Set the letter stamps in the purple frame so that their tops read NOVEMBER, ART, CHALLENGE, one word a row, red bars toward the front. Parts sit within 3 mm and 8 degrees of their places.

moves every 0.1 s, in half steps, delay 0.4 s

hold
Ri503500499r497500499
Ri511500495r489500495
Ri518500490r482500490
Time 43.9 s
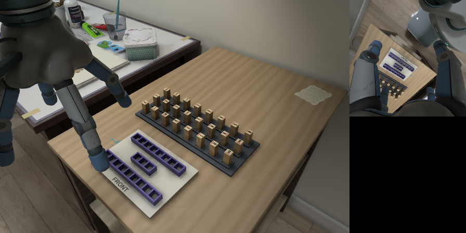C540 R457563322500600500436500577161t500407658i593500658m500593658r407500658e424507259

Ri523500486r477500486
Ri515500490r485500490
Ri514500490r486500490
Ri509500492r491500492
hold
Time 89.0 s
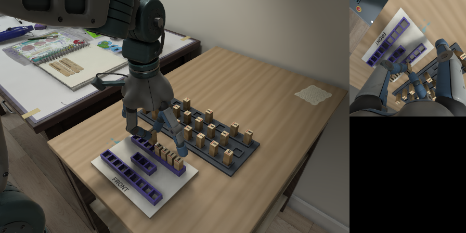C540 R482603359500600500568500573011t500485656i597500656m500515656r402500656e446509303

R500500500
Rt500507497i506500497r493500497
Ri507500497
Ri507500496r493500496
Ri507500496m500488494r493500496
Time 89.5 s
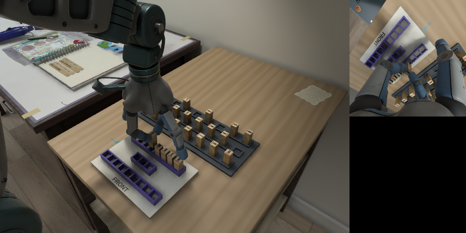C540 R482605359500600500568500573011t500485656i597500656m500515656r402500656e448509303

Ri504500497r494500496
Ri506500496r494500496
Ri505500497r494500496
Ri506500496r494500496
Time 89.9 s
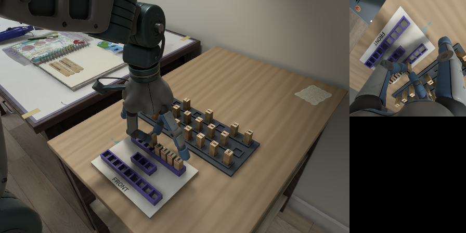C540 R482605359500600500568500573011t500485656i604500653m500515656r395500652e448509303

hold
hold
R500502500
R500506500
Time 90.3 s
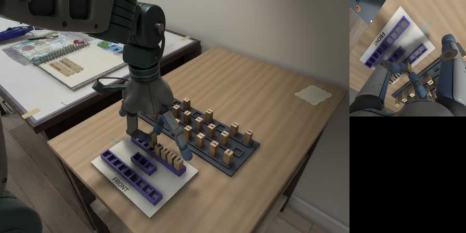C540 R482605359500600500568500573011t500485656i611500649m500515656r388500648e448509303

R500510500
R500512500
R500512500
R500512500
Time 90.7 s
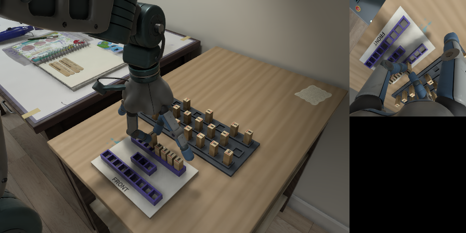C540 R482605359500600500568500573011t500485656i614500647m500515656r385500646e448509303

R500512500
R500512500
R500510500
R500510500
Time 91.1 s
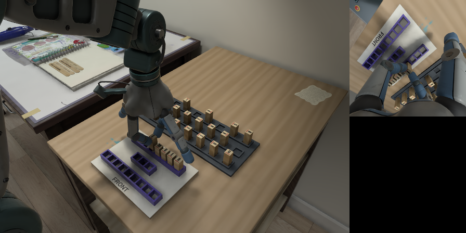C540 R482607359500600500568500573011t500485656i614500647m500515656r385500646e448510304

R500512500
R500510500
hold
R500502500
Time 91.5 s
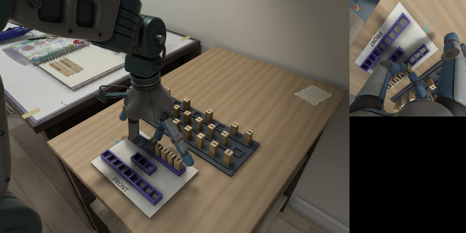C540 R482610359500600500568500573011t500485656i614500647m500515656r385500646e449510305

hold
hold
Rt500505498i502500498m500492496r498500498
Rt500501499i501500500m500498499r499500500
Rt500498500i500500501m500502500r501500500
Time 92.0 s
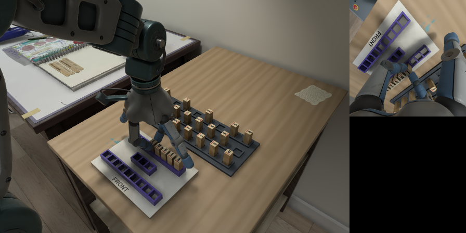C540 R482612359500600500568500573011t500485657i614500646m500515656r385500645e449511305

Rt500497500i499500501m500503500r501500501
hold
Ri500500499
R500496500t500498500i504500497m500502500r497500498
R500486500i505500496m500502501r494500495
R502474501500504500500t500498501i505500496m500502501r493500494
R507466502500514500500i505500495m500502501
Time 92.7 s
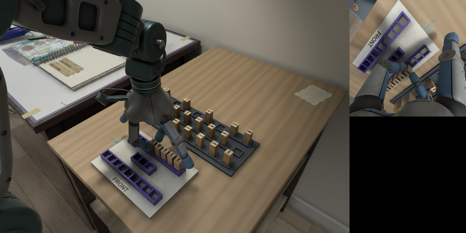C540 R482612359500600500568500573017t500482657i614500647m500518656r385500645e449511306

R514466506500530500500i505500495r497500497
R524480512500554500500i504500496r498500498
R532494518500574500500
R537502521500582500500
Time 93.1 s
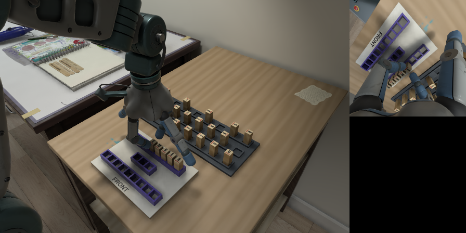C540 R482608359500600500570500571021t500480657i619500643m500520657r379500641e449510305

R537500521500582500500i501500499
R537500519500582500500
R538500518500582500500
R538500518500582500500
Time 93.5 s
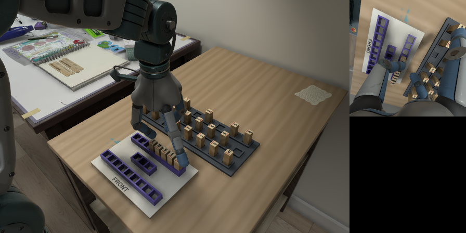C540 R488604362500600500593500536022t500479658i623500639m500521657r377500639e450510306

R534500517499578498500
R530500517499568498500
R522502512502552499500e516510512
R515508508502534499500e512510505
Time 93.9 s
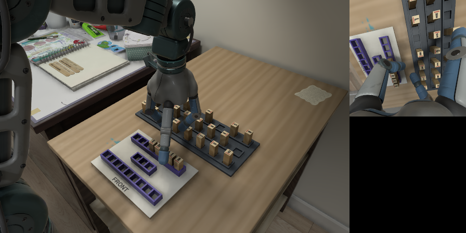C540 R496604366499600500597501476023t500479658i624500638m500521657r377500639e454512313

R509510502499518498500
hold
R500502500500502500500
hold
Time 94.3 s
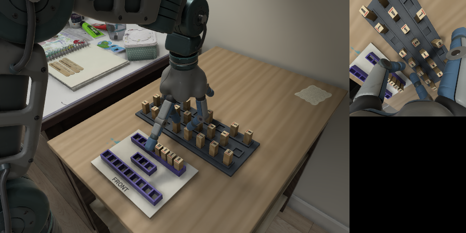C540 R502605369499600500577500436023t500479658i624500638m500521657r377500639e457514318

hold
R506512507
R512524513
R512528511
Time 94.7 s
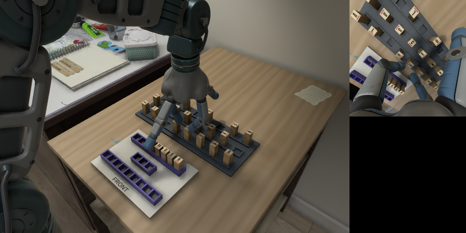C540 R502606369500600500573500431023t500479658i624500638m500521657r377500639e458515319

R505524505
hold
R500506500
R500500500
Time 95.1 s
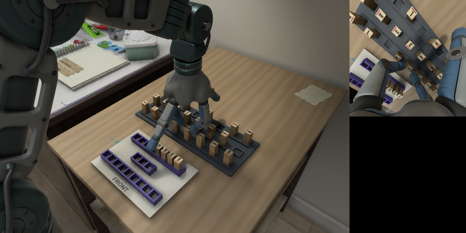C540 R504609371500600499573500431023t500479658i624500638m500521657r376500639e459516321

hold
hold
hold
Rt500505500m500495500
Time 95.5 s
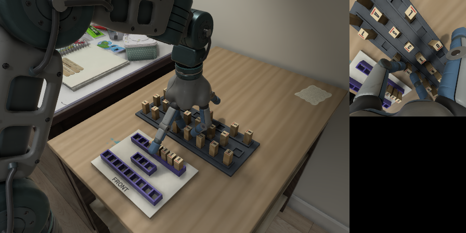C540 R504612371500600500573500432023t500479658i624500638m500521657r376500639e460517322

hold
Rt500505500m500495500
Rt500506500m500495500
Rt500502499m500497499
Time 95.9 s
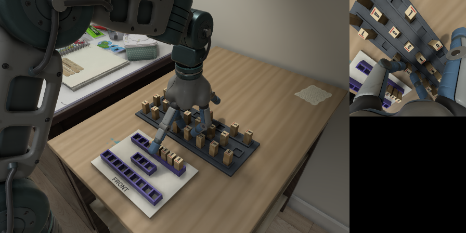C540 R504612371500600500573500431022t500479658i624500638m500521657r376500639e460517322

Rt500505496i498500502m500491495r501500501
Rt500508494i495500504m500485491r505500504
Rt500510495i493500506m500485491r507500506
R500496500i493500505r507500506
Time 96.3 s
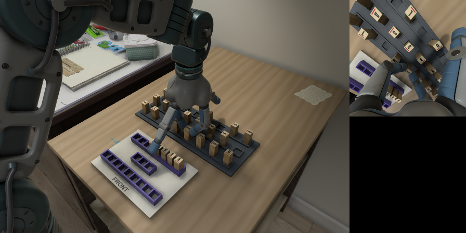C540 R504612371500600500573500431013t500485658i624500638m500517658r376500639e460517322

R500488500t500509496i493500505m500487493r507500505
R500466500i493500505r507500505
R500438500i493500505r507500505
R496430499500494500500i494500504r507500505
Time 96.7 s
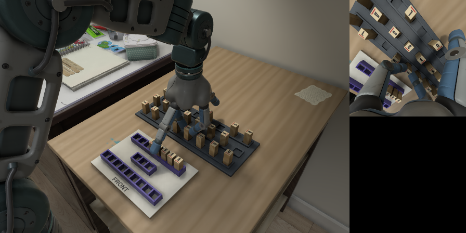C540 R504612371500600500573500431011t500485657i619500642m500515657r381500643e460517322

R489446497500482500500i493500504r507500505
R477470494500462500500i494500504
R464486490500438500500i495500503r502500501
R456496483500422500500i495500503r498500499
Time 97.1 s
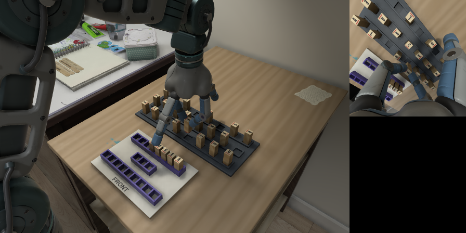C540 R504603371500600500573500432010t500486657i611500648m500515657r389500649e459516320

R451500483498418501500i495500503m500486493
R452500485498418501500i495500503r500500499
R452500485499418502500i495500503r499500499
R452500485501416502500
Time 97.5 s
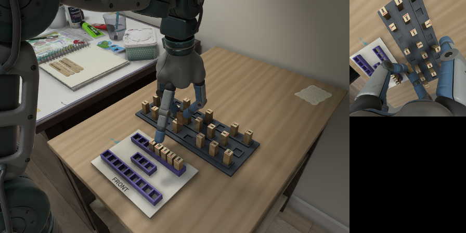C540 R498597369500600500592500460010t500486657i605500652m500515657r395500653e455513316

R452500485500416500500m500487493r504500502
R455500488500424500500e487496470
R463500488498438501500
R474502491499454502500r505500502
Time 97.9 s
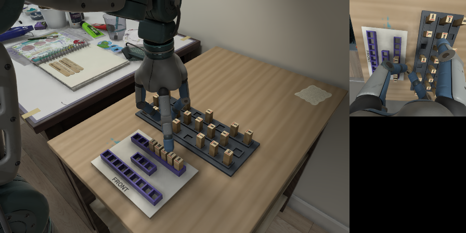C540 R488597366500600500598500520009t500486657i599500655m500514656r393500651e449510310

R482506497499472502500
R491518498500486500500r505500502
R497532497
R499534498
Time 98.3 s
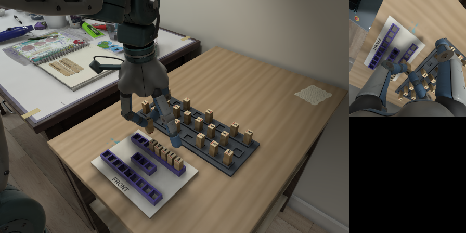C540 R480597363501600500575499566009t500486657i597500656m500514656r397500653e446509304

R500528500
R500518500
R500508500
hold
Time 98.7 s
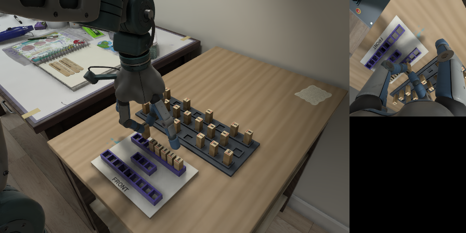C540 R478602362500600500568500573008t500486656i597500656m500513656r402500655e446509303

hold
Rt500507497i507500497r493500497
hold
Ri507500496r493500496
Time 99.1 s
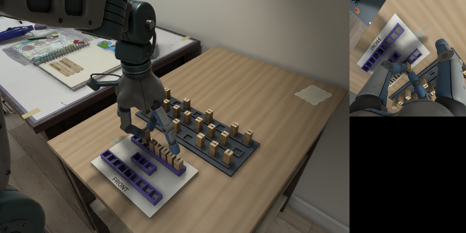C540 R478605363500600500569500573008t500487656i597500656m500513656r402500655e446509305

Ri506500497r493500496
Rt500507496i505500497r494500496
Ri505500497r494500496
Rm500489494r494500496
Ri502500498r494500496
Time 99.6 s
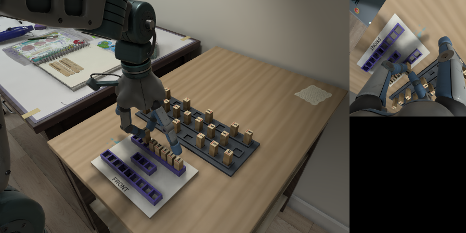C540 R478605363500600500569500573008t500486657i605500653m500513656r396500652e446509305

hold
hold
R502502501
R502506501
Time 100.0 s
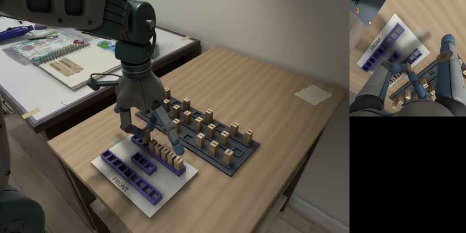C540 R478605363500600500569500573008t500487656i610500650m500513656r388500648e446509305

R501510504
R501512502
R500512500
R499512498
R500512500
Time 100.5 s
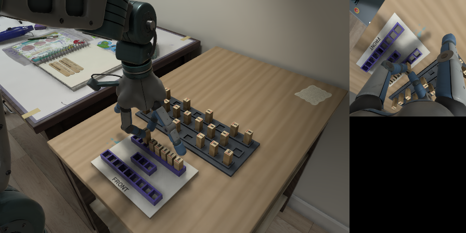C540 R478605363500600500569500573008t500487656i611500649m500513656r385500646e447510305

R500512500
R500510500
R500510500
R500510500
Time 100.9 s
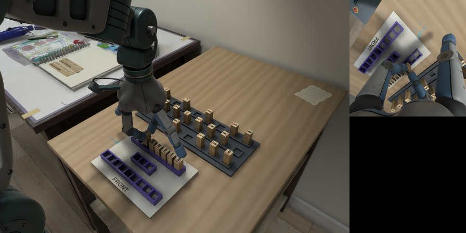C540 R478608363500600500569500573008t500487656i611500649m500513656r385500646e447510306

R500510500
R500506500
hold
hold
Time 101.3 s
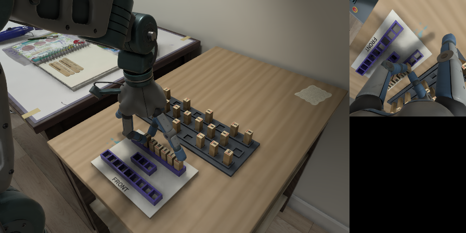C540 R478610363500600500569500573008t500487656i611500649m500513656r385500646e448510307

Rt500505498i501500499m500493496r497500497
Rt500501499m500498499r499500499
Rt500498500i499500500m500502500r501500500
Rt500496500i499500500m500503500
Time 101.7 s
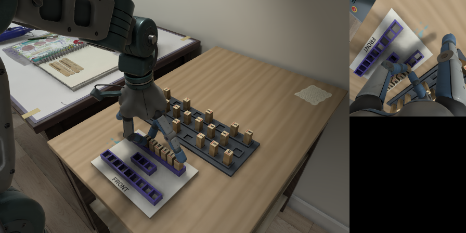C540 R478612363500600500569500573008t500487656i611500649m500513656r385500645e448511308

Ri499500501m500503500r501500501
hold
R500496500
R500486500
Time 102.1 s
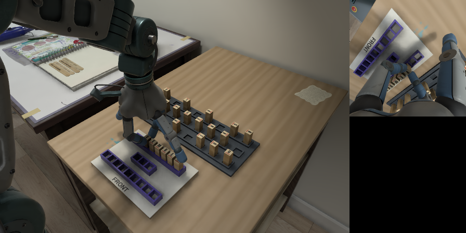C540 R478612363500600500569500573010t500485657i611500648m500514656r384500644e448511308

R502476501500496500500t500499500i504500497m500501500r498500499
R515466508500484500500i507500494m500502501r495500496
R530466518500468500500t500498501i510500492r494500495
R553482533500446500500m500502501r494500495
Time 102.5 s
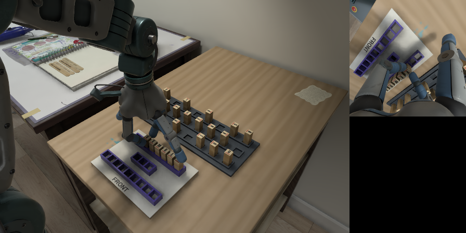C540 R478611363500600500569500573016t500482657i611500649m500517656r384500645e448511308

R571496546500428500500i507500494
R581502550498418501500
R581500550500416500500i503500497r499500499
R579500550501418498500m500501500
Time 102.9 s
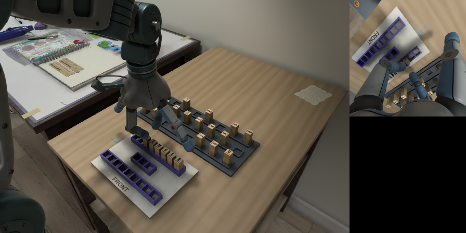C540 R481605365500600500559500580018t500481657i616500645m500518657r381500642e448510307

R581500550501418498500i501500499
R579502550499418498500
R576502549501422498500
R564502542501432498500
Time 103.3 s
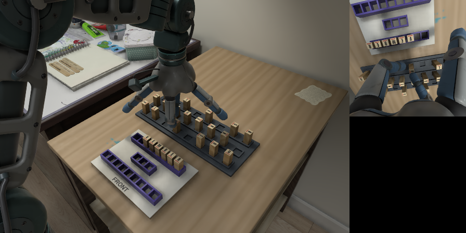C540 R497604375499600500507500600020t500480658i623500639m500519657r377500639e458517319

R551502531501448498500
R531506522501466498500
R518510513499482498500
R508506506499492498500
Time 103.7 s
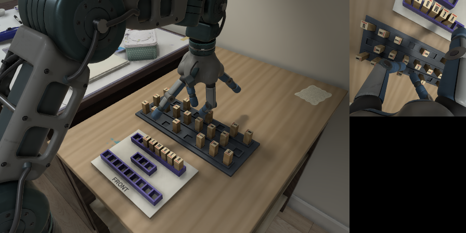C540 R514605385499600500450500586021t500480658i624500638m500520657r376500638e468527331

hold
hold
hold
R493514491
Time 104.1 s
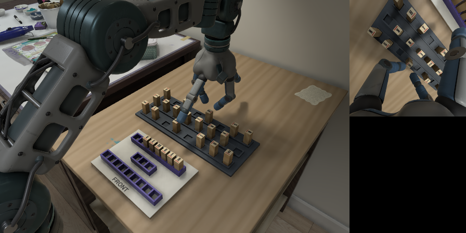C540 R521606390500600500427500569021t500480658i624500638m500520657r376500638e473535337

R487524485e498498480
R490526488e499502482
R496524495e500502492
hold
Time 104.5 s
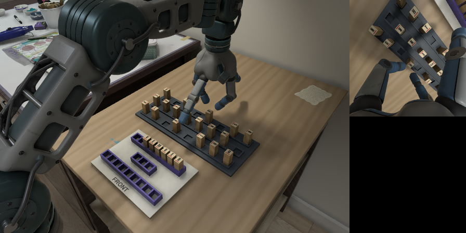C540 R522606390500600500427500568021t500480658i624500638m500520657r376500638e473535338

hold
R500500500
hold
R500500500
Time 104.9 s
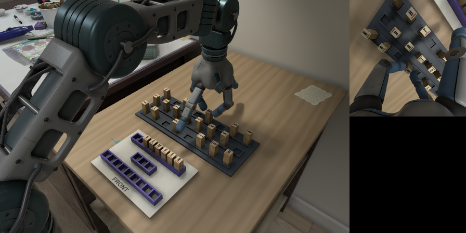C540 R520611388500600500427501568021t500480658i624500638m500520657r376500638e472535335

hold
hold
hold
R500498500
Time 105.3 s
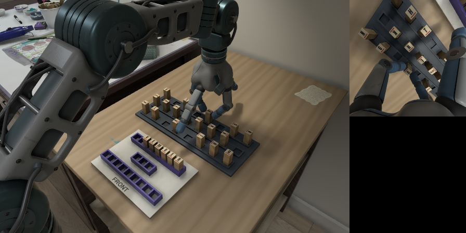C540 R520612388500600500427500568021t500480658i624500638m500520657r376500638e472535335

hold
hold
hold
Rt500505500m500495500
hold
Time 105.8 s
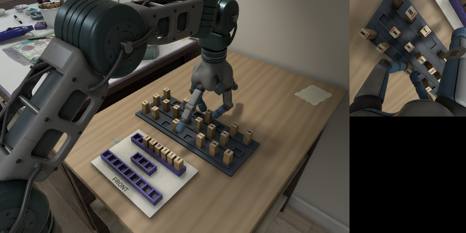C540 R520611388500600500427500568021t500480658i624500638m500520657r376500638e472535335

Rt500505500
Rt500503500
Rt500504498i499500501m500494497r501500501
Rt500507496i494500505m500488494r505500505
Rt500509494i493500506m500484491r507500506
Ri493500506r507500506
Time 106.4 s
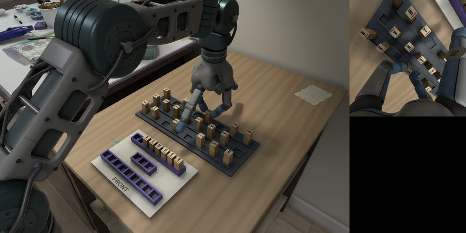C540 R520611388500600500427500568014t500484658i624500638m500517658r376500638e472535335

R499496498t500509495i493500505r507500505
R499486498t500509496i493500505r507500505
R500466500i493500505r507500505
R501438502i493500505r507500505
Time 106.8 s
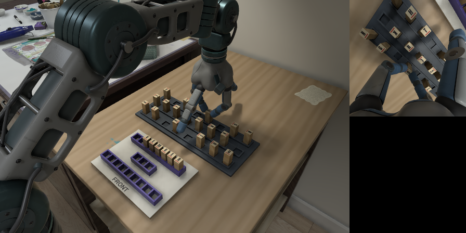C540 R520611388500600500427500568011t500486657i620500642m500516657r380500642e472535335

R495430497500506500500i493500505r507500505
R481444491500518500500i493500504r507500504
R461468480501538502500i493500504
R437486470501562502500
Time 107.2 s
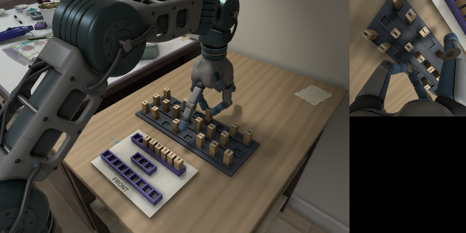C540 R520608388500600500427500568011t500486657i612500648m500515657r388500648e472534335

R421496462500578500500i495500502r504500502
R414498460500582500500
R416498459501582502500i497500501r504500502
R418500459499584502500
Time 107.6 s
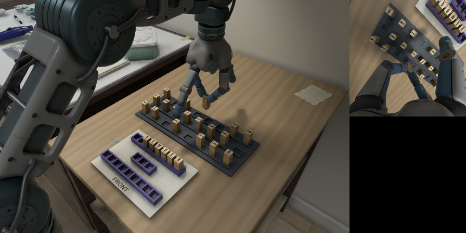C540 R516597386500600500437500578011t500486657i604500653m500515657r396500653e468528331

R416500461499584502500
R414500462501582502500i499500501r502500501
R423500462501574502500e464480448
R435500469499564502500
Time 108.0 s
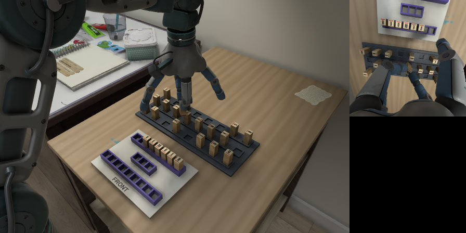C540 R499596378501600501491499600011t500486657i599500655m500515657r400500655e457516320

R452502478499546502500
R470506488499528502500
R486516494501514502500
R495530497501506502500
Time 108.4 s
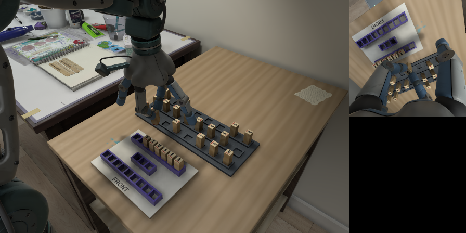C540 R482596369501600501548499588011t500486657i598500656m500515657r402500656e447510309

R498536501
R500530500
R500518500
hold
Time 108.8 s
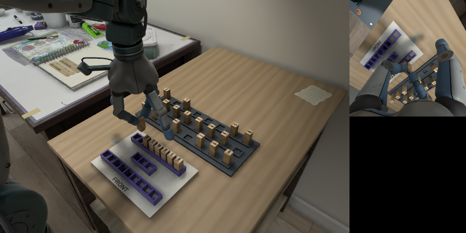C540 R474598366501600500568499573011t500486657i598500656m500515657r402500656e444509305

hold
hold
Ri504500498r496500498
Ri507500497r493500496
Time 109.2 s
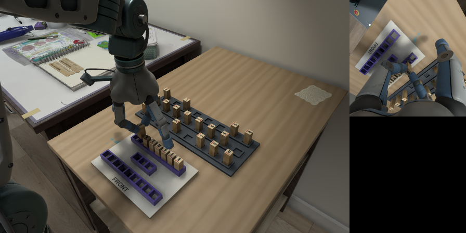C540 R474604366500600500568500573011t500486657i598500656m500515657r402500656e445509307

Ri507500496
Ri507500496r493500496
Rr494500496
Ri506500496r494500496
Ri506500496r494500496
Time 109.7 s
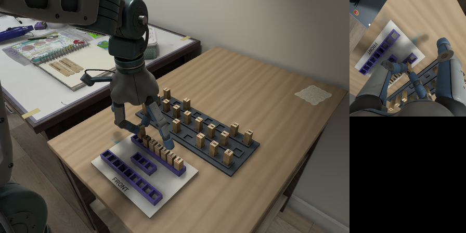C540 R474604366500600500568500573011t500486657i602500654m500515657r398500654e445509307

Ri506500496r494500496
hold
hold
hold
